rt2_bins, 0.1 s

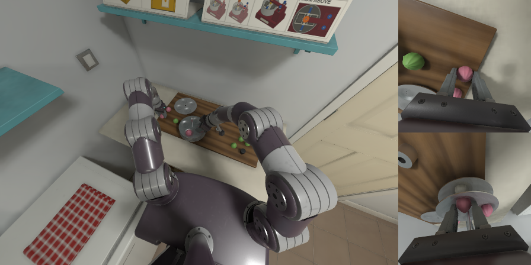R 447 159 107, 10 53 -84, -98 18 -1, 34. L 517 459 38, 13 -1 -99, 1 100 -1, 37. Base. Head 18 57. Camera 9 23 767, 51 16 -84, 30 -95 0

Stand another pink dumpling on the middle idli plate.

0 128 128 128 128 128 128 166 128 128 128 128 128 128 154 128 128 128 128 128
